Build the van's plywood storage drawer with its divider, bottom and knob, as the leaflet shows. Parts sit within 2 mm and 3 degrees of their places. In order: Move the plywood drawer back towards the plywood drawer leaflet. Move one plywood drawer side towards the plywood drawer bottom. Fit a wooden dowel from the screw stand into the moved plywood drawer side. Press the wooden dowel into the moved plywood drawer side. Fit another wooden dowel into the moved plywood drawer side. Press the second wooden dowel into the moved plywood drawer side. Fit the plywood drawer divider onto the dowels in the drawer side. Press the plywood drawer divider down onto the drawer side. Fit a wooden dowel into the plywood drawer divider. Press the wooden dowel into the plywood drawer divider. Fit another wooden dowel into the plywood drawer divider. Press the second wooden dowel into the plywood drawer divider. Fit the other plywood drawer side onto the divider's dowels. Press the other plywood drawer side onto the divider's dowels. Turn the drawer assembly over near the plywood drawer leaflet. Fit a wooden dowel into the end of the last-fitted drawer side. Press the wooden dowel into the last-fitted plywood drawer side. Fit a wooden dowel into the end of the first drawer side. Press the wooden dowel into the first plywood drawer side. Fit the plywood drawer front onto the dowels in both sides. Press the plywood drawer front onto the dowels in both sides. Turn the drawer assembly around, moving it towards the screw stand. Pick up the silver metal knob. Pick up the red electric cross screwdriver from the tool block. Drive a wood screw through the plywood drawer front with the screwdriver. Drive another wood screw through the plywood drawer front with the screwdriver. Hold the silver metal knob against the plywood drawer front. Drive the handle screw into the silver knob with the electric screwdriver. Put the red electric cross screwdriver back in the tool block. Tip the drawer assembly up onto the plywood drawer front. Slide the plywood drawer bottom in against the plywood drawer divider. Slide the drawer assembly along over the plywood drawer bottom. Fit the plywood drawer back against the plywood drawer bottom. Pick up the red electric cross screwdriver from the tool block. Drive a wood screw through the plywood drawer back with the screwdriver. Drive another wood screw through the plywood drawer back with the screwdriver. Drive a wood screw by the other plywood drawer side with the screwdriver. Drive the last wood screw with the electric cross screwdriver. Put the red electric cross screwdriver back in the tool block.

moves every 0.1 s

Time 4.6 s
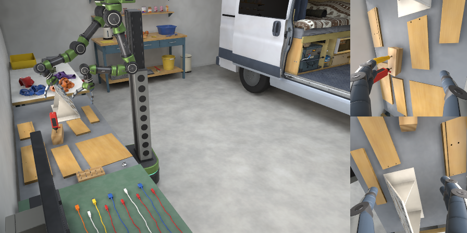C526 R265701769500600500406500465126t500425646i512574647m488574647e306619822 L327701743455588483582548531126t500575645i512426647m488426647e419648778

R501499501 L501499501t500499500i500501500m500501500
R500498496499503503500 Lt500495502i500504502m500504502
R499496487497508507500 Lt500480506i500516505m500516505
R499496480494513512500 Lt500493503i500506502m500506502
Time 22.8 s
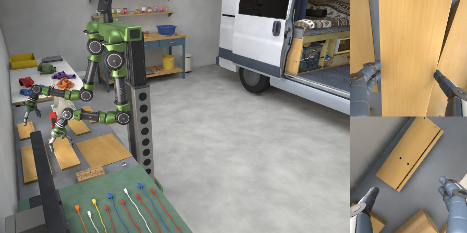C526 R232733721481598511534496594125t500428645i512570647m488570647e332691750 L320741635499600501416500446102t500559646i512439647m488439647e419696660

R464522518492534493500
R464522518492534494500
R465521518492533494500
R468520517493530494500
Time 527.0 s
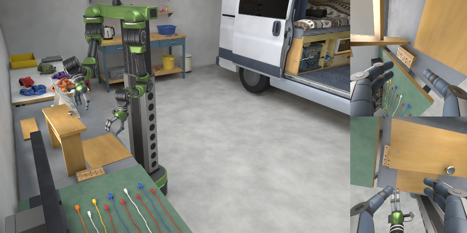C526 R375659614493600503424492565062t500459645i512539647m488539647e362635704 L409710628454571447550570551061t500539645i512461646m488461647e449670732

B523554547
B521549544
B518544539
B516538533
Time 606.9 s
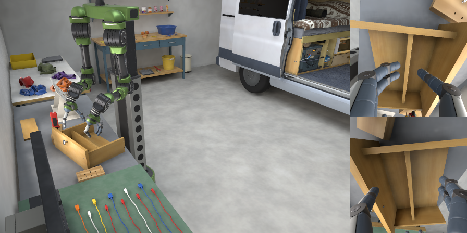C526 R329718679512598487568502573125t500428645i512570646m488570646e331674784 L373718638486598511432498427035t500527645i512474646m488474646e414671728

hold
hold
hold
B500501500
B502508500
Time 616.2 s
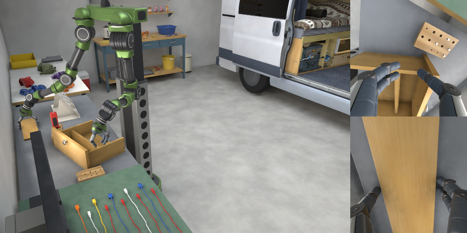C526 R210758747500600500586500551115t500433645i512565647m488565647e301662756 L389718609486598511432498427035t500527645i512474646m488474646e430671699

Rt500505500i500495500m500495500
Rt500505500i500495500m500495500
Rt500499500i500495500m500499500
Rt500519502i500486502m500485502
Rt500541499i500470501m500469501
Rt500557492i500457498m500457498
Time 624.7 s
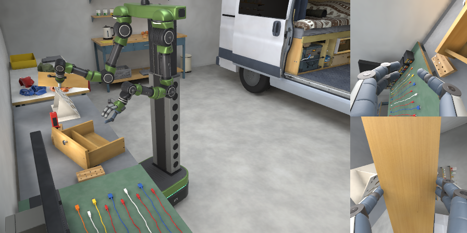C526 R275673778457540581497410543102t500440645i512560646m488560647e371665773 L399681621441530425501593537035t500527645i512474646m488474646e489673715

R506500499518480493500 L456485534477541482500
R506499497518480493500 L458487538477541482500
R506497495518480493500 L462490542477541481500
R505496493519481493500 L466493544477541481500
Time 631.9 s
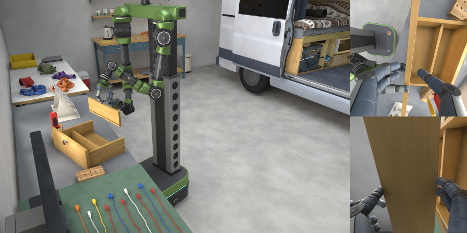C526 R375701696431498428499600499102t500442645i512561646m488561646e405672807 L386680683498600499431498427035t500527645i512474646m488474646e469672708

hold
hold
L500509501
L499518502
L499524502
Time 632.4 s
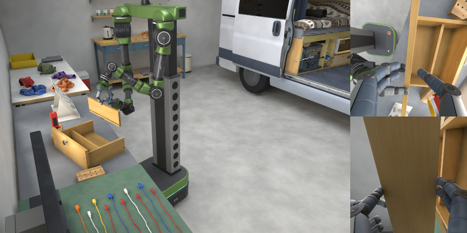C526 R375701696431498428499600499102t500442645i512561646m488561646e405672808 L385683683499600499431498427035t500527645i512474646m488474646e471673708

L500525501
L500525500
L501525500
L500524500
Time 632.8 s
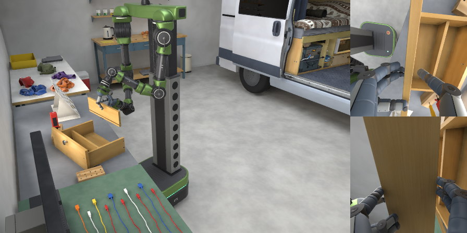C526 R375701696431498428499600499102t500442645i512561646m488561646e405672808 L385692683499600499431498427035t500527645i512474646m488474646e475673709

L501524501
L501523501
L501520501
L501513500
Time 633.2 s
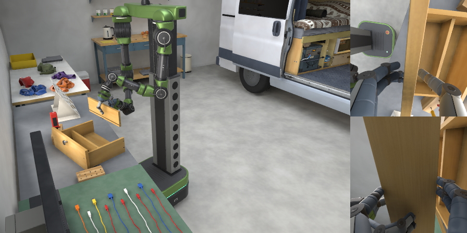C526 R375701696431498428499600499102t500442645i512561646m488561646e405672808 L385700684499600499431498427035t500527645i512474646m488474646e478673709

hold
hold
hold
Lt500497500i500503500m500503500
Lt500496500i500504500m500504500
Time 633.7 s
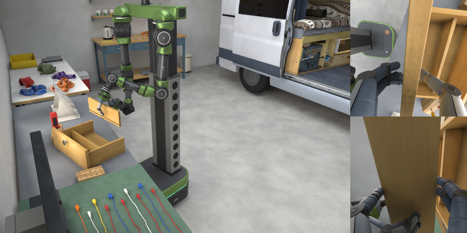C526 R375701696431498428499600499102t500442645i512561646m488561646e405672808 L385702683498600499431498427034t500526645i512475646m488475646e479673709

Li500504500
Lt500496500i500504500m500504500
Lt500496500i500504500m500504500
Lt500496500i500504500m500504500
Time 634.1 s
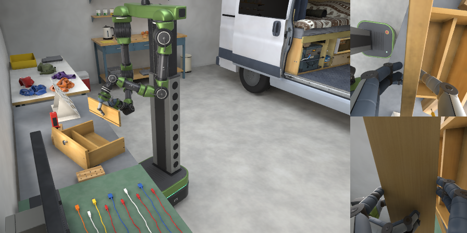C526 R375701696431498428499600499102t500442645i512561646m488561646e405672808 L385701683498600499431498427024t500521645i512480646m488479646e479673709

Lt500496500i500504500m500504500
Lt500496500i500504500m500504500
Lt500496500i500504500m500504500
Lt500496500i500504500m500504500
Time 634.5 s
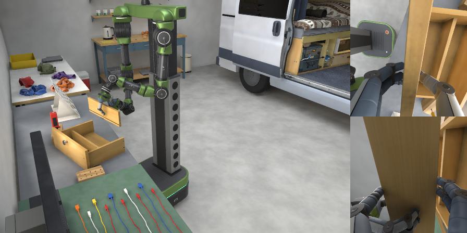C526 R375701696431498428499600499102t500442645i512561646m488561646e405672808 L385701683498600499431498427015t500516645i512484646m488484646e479673709

Lt500496500i500504500m500504500
Lt500501500i500499500m500501500
Lt500485493i500512495m500512495
Lt500469481i500525488m500524488
Lt500460470i500534480m500533480
Lt500462472i500533481m500532481
hold
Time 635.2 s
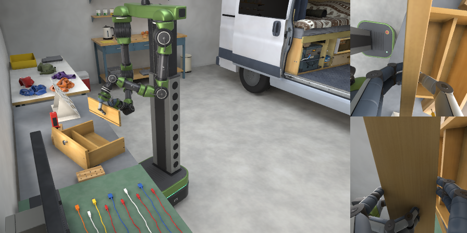C526 R375701696431498428499600499102t500442645i512561646m488561646e405672807 L385702683499600499431498427008t500512643i512487646m488487645e479673709

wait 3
L500498501
hold
hold
Rt500529500i500475501m500477501
R502500500t500501500i500500501m500500501
Rt500499500i500501500m500501500
Rt500497500i500502500m500502500
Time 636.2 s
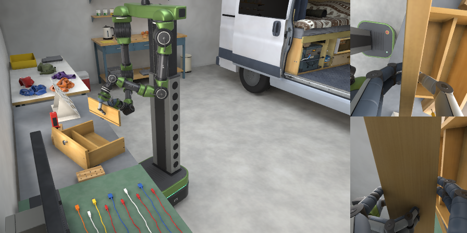C526 R375701696431498428499600498107t500440645i512564646m488564646e405672807 L385702683499600499431498427008t500512643i512487646m488487645e478673709

Rt500497500i500502500m500502500
Rt500491500i500506500m500507500
Rt500488500i500511500m500510500 Lt500464474i500533480m500533481
Rt500491501i500507501m500507501
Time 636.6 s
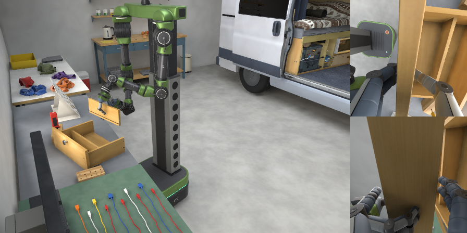C526 R375701696431498428499600498123t500431645i512571646m488571646e405672807 L384702683499600499431498427008t500511643i512487646m488486646e478673709

Ri500501501m500501501
hold
R504499504i500498500m500498500
R510500511
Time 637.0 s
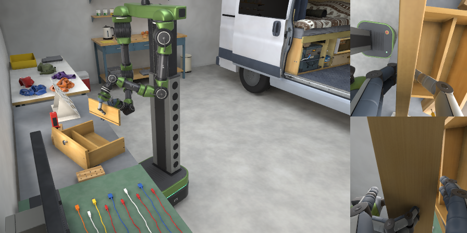C526 R376701696431498428499600499126t500426646i512572647m488572647e405672808 L384702683499600499431498427008t500511643i512487646m488486646e478673709

R517500518
R523500524
R523500524
R520499520
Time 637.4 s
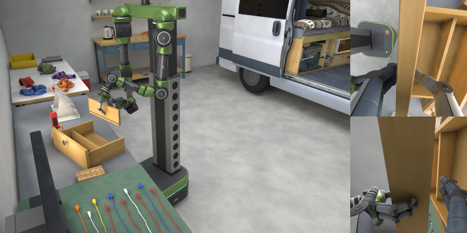C526 R382701703431498428499600499126t500427646i512572647m488572647e401671811 L384702683499600499431498427008t500511643i512487646m488486646e478673709

R514500514
Lt500465475i500534480m500534480
R504500504
hold
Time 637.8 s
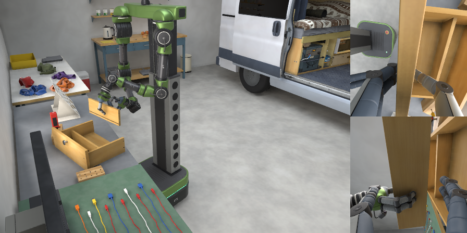C526 R385701707431498428499600499126t500427646i512572647m488572647e398670812 L384702683499600499431498427008t500512643i512487646m488486646e478673709

hold
hold
R497500511498503495500
R493501522495506490500
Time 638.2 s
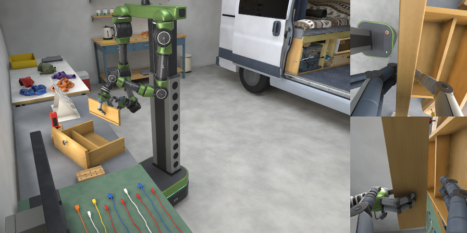C526 R385701709430500429502600497126t500427646i512572647m488572647e397670813 L384702683499600499431498427008t500512643i512487646m488487646e478673709

R488504530494509485500
R484506532493510483500
R480508530493510481500
R477510527493510481500
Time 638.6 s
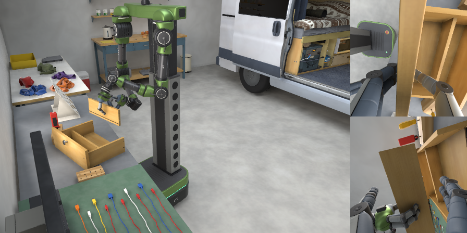C526 R378704719423510437522597488126t500427646i512572647m488572647e393668816 L384702683499600499431498427008t500512643i512487646m488487646e478673709

R475510523492510481500
R473510520492510481500
R471509519492511481500
R471509519492511482500 Lt500465476m500534479
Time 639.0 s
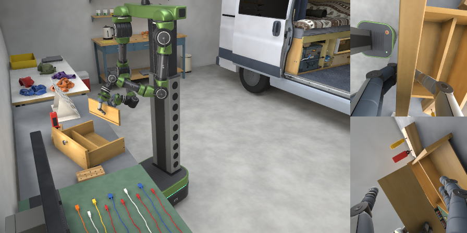C526 R368708727420523445542587475126t500427646i512572647m488572647e394667822 L384702683499600499431498427008t500512643i512487646m488487646e478673709

R471507518491511482500
R472506518491511482500
R472505519492511482500
R474504519492511482500
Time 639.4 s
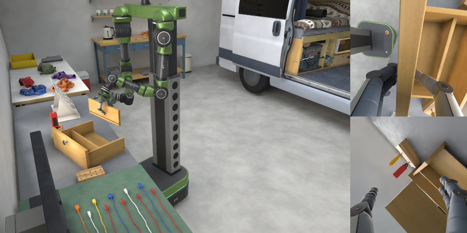C526 R357711733419536453556573460126t500427646i512572647m488572647e400665828 L384702683499600499431498427008t500512643i512487646m488487646e478673709

R475503519492512483500
R477501518492512483500
R478499517492512483500
R479498516492512483500
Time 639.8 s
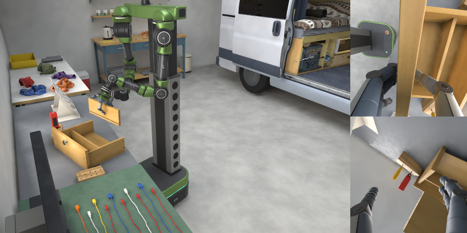C526 R349712740422549460563555445126t500427646i512572647m488572647e410663832 L384702683499600499431498427008t500512643i512487646m488487646e478673709

R479497514492513483500
R479495513492513483500
R478493510492513483500
R476492507492513483500 L502500501
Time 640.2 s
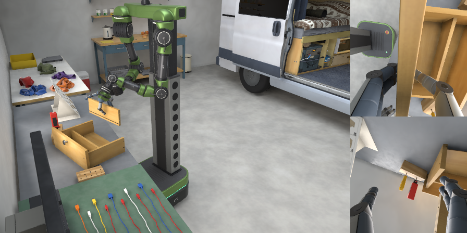C526 R341711744428561466563536431126t500427646i512572647m488572647e422663830 L384702683499600499431498427008t500512643i512487646m488487646e478673709

R473492503492513484500 L508504508
R471493501492513484500 L514511515501501500500t500466477i500534479m500535478
R469493497492513483500 L521519523
R467493493492513483500 L524527528502500500500
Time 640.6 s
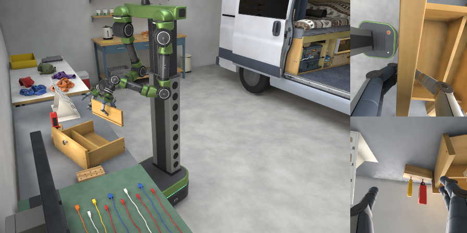C526 R330709744437572471556516419126t500427646i512572647m488572647e427667817 L389707689499600499431499428008t500512643i512487645m488487646e483674710

R464494488492513483500 L524535527
R463496485492512483500 L520541523503500499500
R465497480492512483500 L515546516504500499500
R468499476492513484500 L510549510504500499500
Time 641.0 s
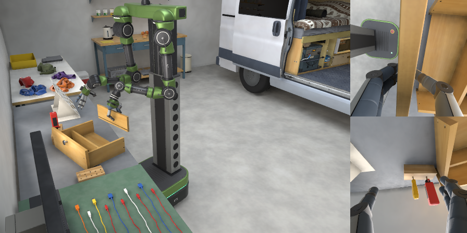C526 R318708738449581471544496410126t500427646i512572647m488572647e418672799 L396722696500600502431502428008t500512643i512487645m488487646e493673710

R474501472492515485500 L504550502504500499500
R482504470492517488500 L498549494504500499500
R492506472494517492500 L491544485504499500500
R499507477496514495500 L486537479503499500500
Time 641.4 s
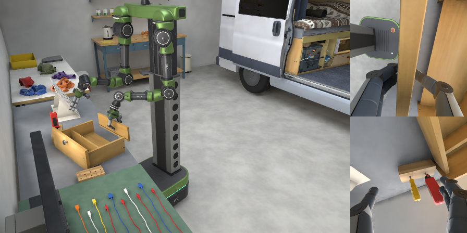C526 R312710728455585474524484404126t500427646i512572647m488572647e404674786 L394739694502600507431506428008t500512643i512487645m488487646e492673711

R502505486498509498500 L485527479503499500500
L487518483
R501499499 L493509490
L497503496
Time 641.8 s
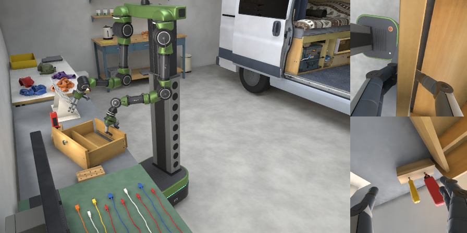C526 R312711725454585475519482403126t500427646i512572647m488572647e401673783 L390746688502600509432508427008t500512643i512487645m488487646e485674710

hold
hold
hold
L503502497500499501500
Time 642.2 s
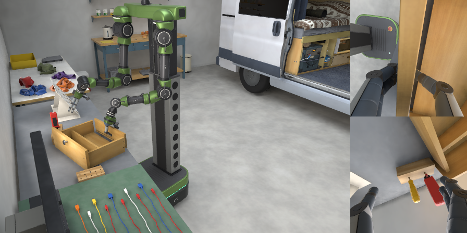C526 R312711725454585475519482403126t500427646i512572647m488572647e401673783 L390746688502600509432508427008t500512643i512487645m488487646e484674710

L505506493500497501500
L503507491500497501500t500466478m500535477
L498504491500497501500
L493501493
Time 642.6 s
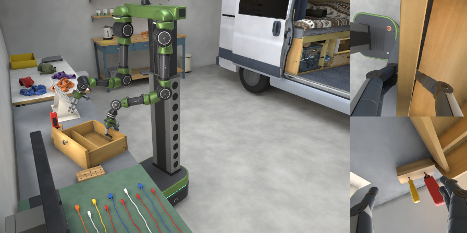C526 R312711725454585475519482403126t500427646i512572647m488572647e401673783 L390749685501600509434507425008t500512643i512487645m488487646e484674710

L492500497
L493499501
L493498504
L494498503500501500500
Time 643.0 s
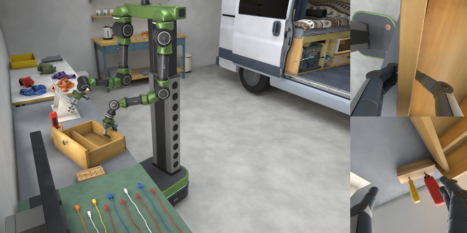C526 R312711725454585475519482403126t500427646i512572647m488572647e401673783 L387749685501600509435507425008t500512643i512487645m488487646e481674709

L494499501500502500500
L494498499501503501500
L493498498501504501500
L494498498
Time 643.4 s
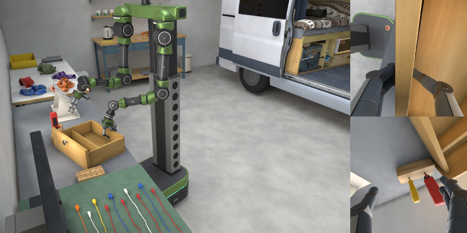C526 R312711725454585475519482403126t500427646i512572647m488572647e401673782 L386749684502600509432508427008t500512643i512487646m488487646e480673709

hold
hold
hold
hold
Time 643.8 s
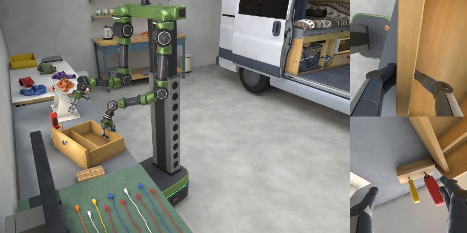C526 R312711725454585475519482403126t500427646i512572647m488572647e401673782 L385749684502600509431508428008t500512643i512487645m488487646e479673709

hold
L500499501499500502500
L500499500498500503500
L499499498t500466479i500535478
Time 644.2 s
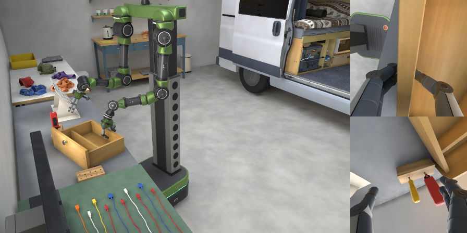C526 R312711725454585475519482403126t500427646i512572647m488572647e401673783 L384749684500600507431505428008t500512643i512487645m488487646e479673709

L498499497498500502500
L498499497
L498499497
hold
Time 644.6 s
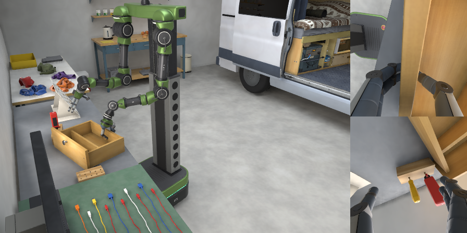C526 R312711725454585475519482403126t500427646i512572647m488572647e401673783 L383749683499600506431504427008t500512644i512487645m488487645e479673709

hold
hold
Lt500473485i500527486m500527484
Lt500490496i500510496m500510496
Lt500501500i500499500m500499500
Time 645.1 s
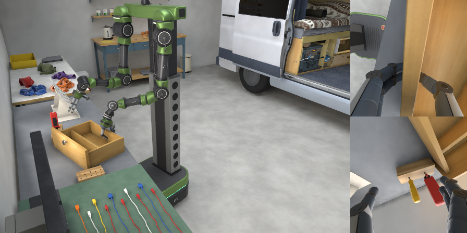C526 R312711725454585475519482403126t500427646i512572647m488572647e401673783 L383749682499600506431504427009t500513644i512487645m488487645e479673709

Lt500502500i500498500m500498500
Lt500503500i500497500m500497500
Lt500504500i500497500m500497500
Lt500510500i500490500m500490500
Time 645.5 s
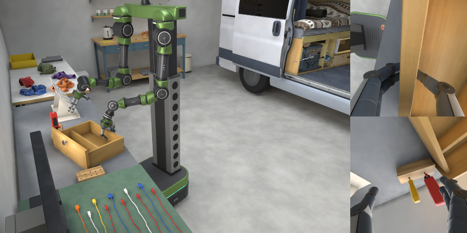C526 R312711725454585475519482403126t500427646i512572647m488572647e401673783 L383749682499600506431503427016t500516644i512483646m488483646e479673709

Lt500510501i500491501
hold
Lt500504501m500497501
L501497501
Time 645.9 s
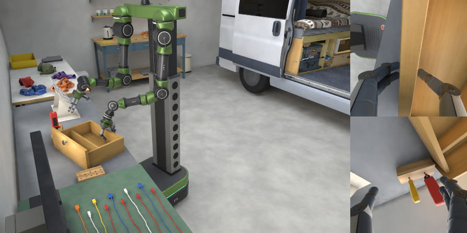C526 R312711725454585475519482403126t500427646i512572647m488572647e401673783 L383749682499600506431503427034t500526645i512475647m488475646e479673709

L501486501
L501474501
L501464500
L501460501
